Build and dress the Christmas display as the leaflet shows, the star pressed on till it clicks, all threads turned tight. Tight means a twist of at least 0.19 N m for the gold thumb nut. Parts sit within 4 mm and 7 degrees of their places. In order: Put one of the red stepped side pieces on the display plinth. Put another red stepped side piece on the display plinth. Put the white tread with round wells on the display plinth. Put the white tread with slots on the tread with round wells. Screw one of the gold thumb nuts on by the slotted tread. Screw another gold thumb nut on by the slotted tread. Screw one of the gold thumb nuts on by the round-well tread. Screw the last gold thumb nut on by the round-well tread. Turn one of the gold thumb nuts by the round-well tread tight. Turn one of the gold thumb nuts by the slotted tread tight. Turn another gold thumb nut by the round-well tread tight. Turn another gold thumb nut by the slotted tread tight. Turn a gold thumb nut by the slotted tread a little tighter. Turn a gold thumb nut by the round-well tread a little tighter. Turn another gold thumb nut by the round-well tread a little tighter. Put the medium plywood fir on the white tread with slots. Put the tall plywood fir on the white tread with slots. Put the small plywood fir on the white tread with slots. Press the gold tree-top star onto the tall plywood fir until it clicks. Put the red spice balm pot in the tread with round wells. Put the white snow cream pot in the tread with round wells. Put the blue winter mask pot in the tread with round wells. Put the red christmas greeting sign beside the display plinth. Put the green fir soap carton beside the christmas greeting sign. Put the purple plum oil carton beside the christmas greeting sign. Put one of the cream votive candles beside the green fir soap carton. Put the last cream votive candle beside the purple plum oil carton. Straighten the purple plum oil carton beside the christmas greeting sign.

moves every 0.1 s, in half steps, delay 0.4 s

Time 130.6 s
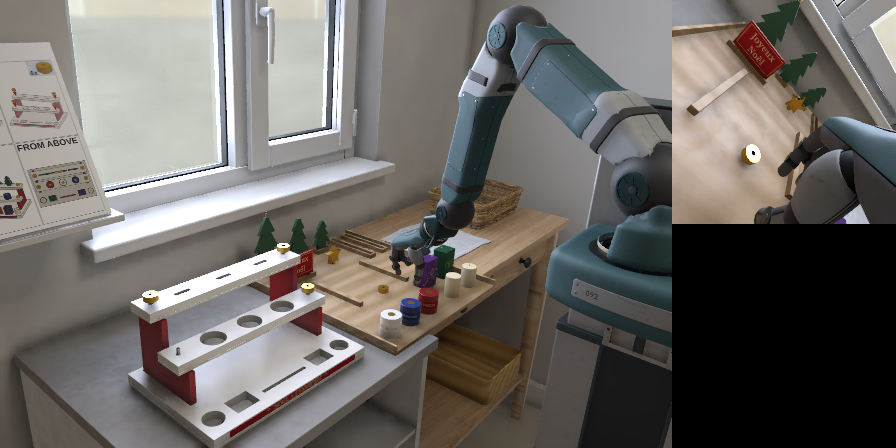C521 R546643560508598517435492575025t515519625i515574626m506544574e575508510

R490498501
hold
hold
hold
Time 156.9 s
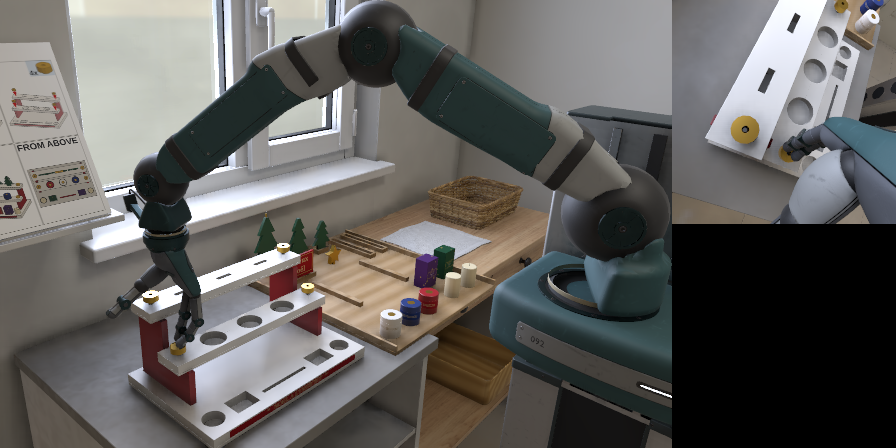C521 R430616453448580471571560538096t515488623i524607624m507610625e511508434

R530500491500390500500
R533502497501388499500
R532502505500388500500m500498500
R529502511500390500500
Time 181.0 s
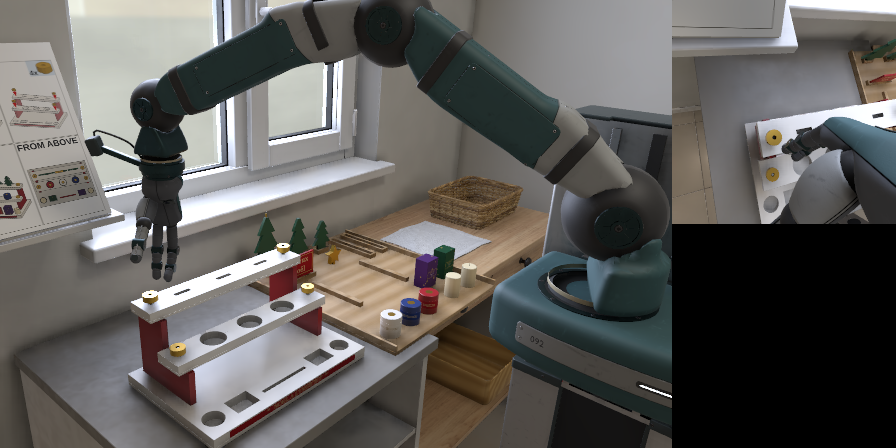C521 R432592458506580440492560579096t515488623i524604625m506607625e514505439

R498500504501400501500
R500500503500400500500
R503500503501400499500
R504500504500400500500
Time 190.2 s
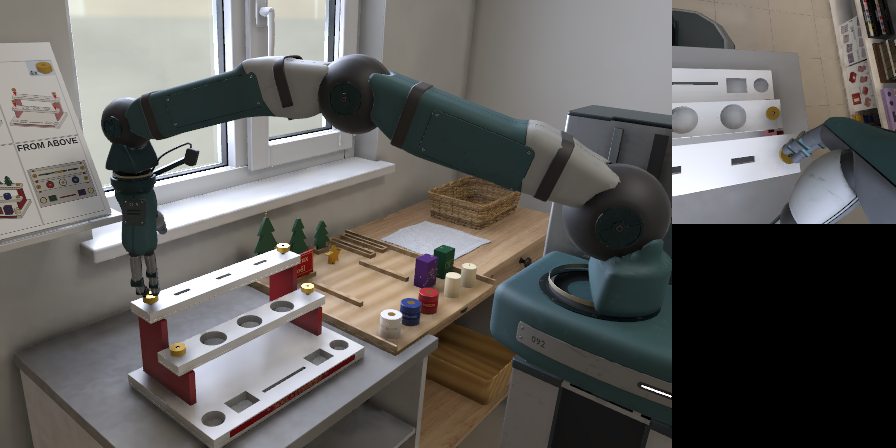C521 R428600480506580560492560421096t515488623i523604625m506604625e505524442

R516514474497614497500m500506500
R511514471497614497500i500503499
R505514470497612497500m500507500
R497514470496612496500i500503499
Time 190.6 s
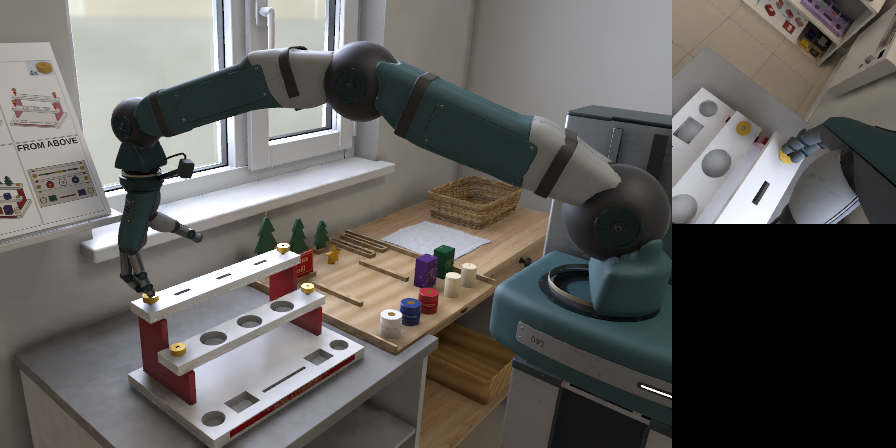C521 R435601475548580535434559454096t515488623i524604624m507604625e507520443

R491514473496612496500i500503499m499508500
R485514475496612496500i499501499
R481514477496612496500i499499500m499509499
R478514482496610496500i499497501m499510499
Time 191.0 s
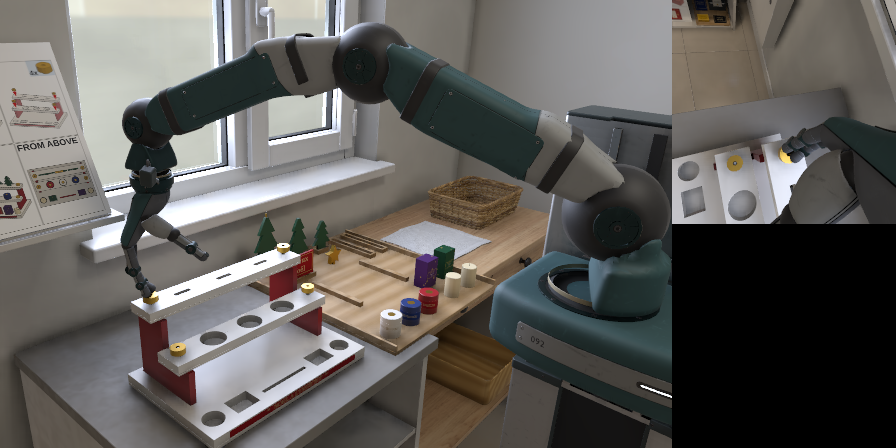C521 R437601467556582488420558518096t515488623i524605624m507604625e510514442

R474514486496610496500i500499501m499511499
R472516493496610496500
R472516499496610496500m500511499
R472516505497612497500m500512498
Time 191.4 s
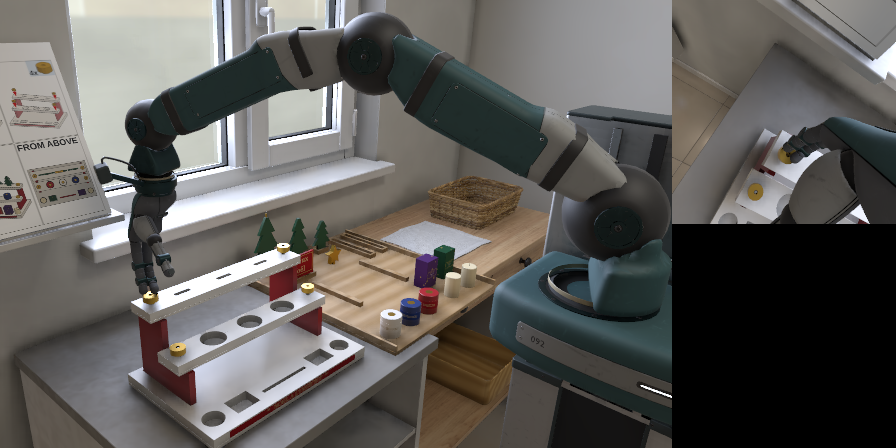C521 R432601461528581449459558570096t515488623i524606623m507603626e511512441

R474516510499612499500
R477516516499612499500m500513498
R481518521499608499500
R488516514500570500500m499513498
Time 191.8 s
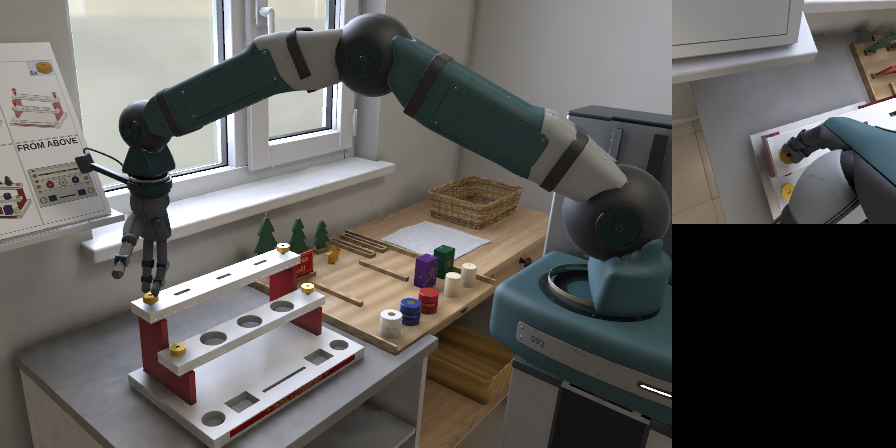C521 R424600460481580443522560577096t515488623i524606624m506604626e510513440

R493516504500528500500
Rm499514498
hold
hold
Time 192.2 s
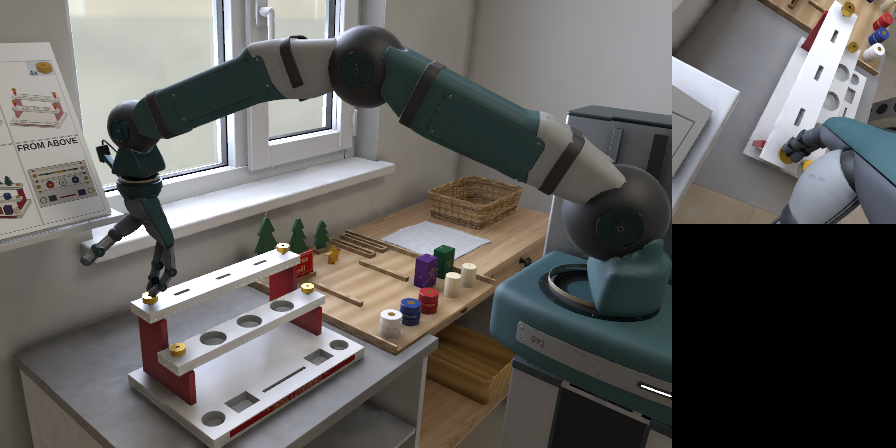C521 R418600465446580473572560535096t515488623i524605624m507605625e508517439

Rm499514497
Rm499515497
hold
Rm498515497
hold
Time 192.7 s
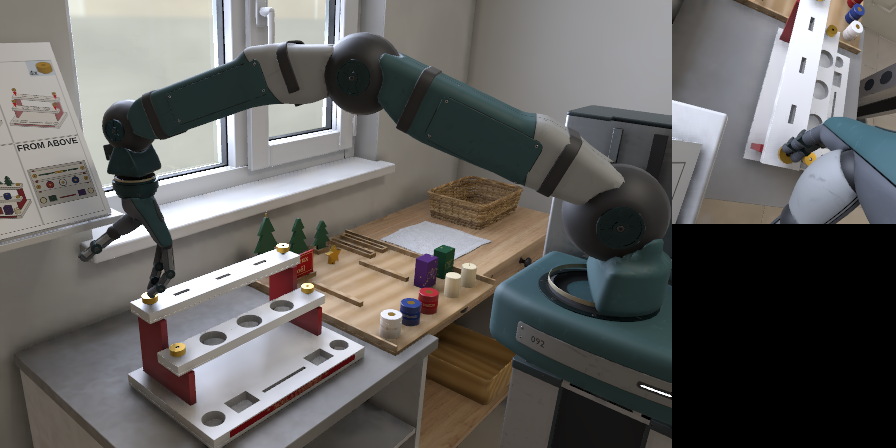C521 R417600466444580479576560527096t515488623i524605624m507605625e507518439

R499500499
R499482499500496503500m498515497
R505480487501460504500
R513488479500418503500m500500499
R521498478500398500500m501490502
R523502481500392500500m501488503
R527504485501390501500m501491502
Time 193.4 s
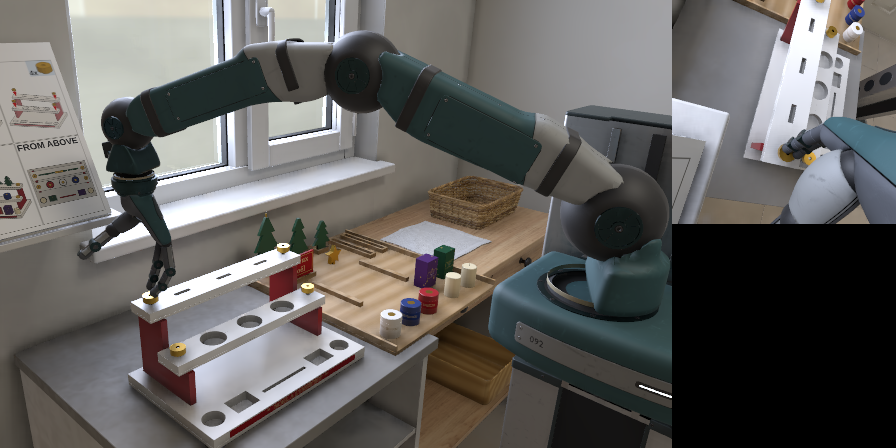C521 R417598465445580476574560531096t515488623i524605624m505618623e508515439

R531502493501392501500
R531500498500394500500
R531502504501392499500
R529502511500392500500
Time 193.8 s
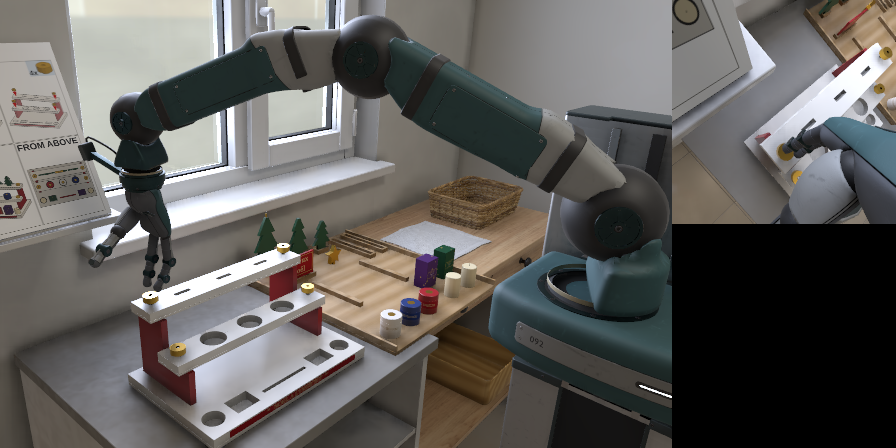C521 R422598460471580447538560570096t515488623i524605624m506611624e510512439

R528502518500392500500
R523502522501392499500
R518502525501392499500
R510500529500392500500
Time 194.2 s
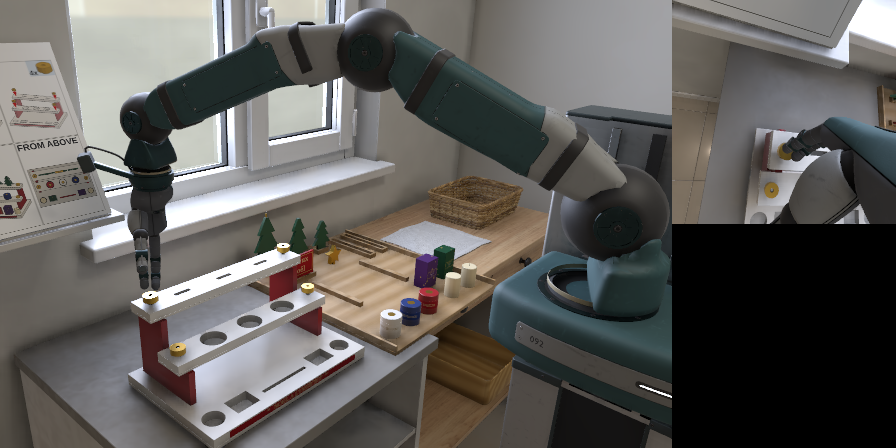C521 R431598460524580445467560573096t515488623i524605624m506607625e511511441

R506500530501390499500
R502502531501390499500
R493502531500390500500
R486502529501390499500
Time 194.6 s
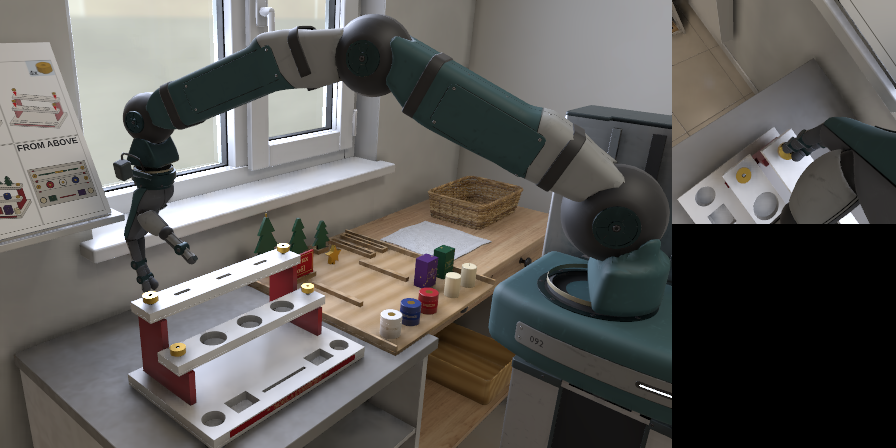C521 R437598466556580481424560526096t515488623i524605624m506607625e510514442

R481502526500388500500
R477502522500386500500
R471502516500388500500
R469502507500388500500
